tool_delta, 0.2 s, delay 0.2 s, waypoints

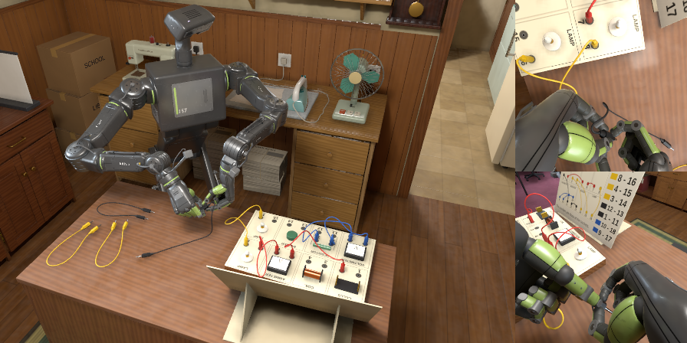R -171 927 1068, 53 81 23, 25 12 -96, 1, tips 19 34 106, 20 56 107, 6 45 63, -10 43 56, -22 42 51. L -157 903 1072, -81 56 -17, -57 -82 4, 0, tips 15 -37 125, 18 -58 126, 6 -44 64, -10 -42 57, -21 -41 52. Base. Camera 1827, 1 58 82, 100 -1 0

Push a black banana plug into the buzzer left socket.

R500500500500500500506t500495501i500504500m500500500r500500500l500500500 L500500500499500499501t502476490i502524489m500499498r499499499l500500500 B500499500
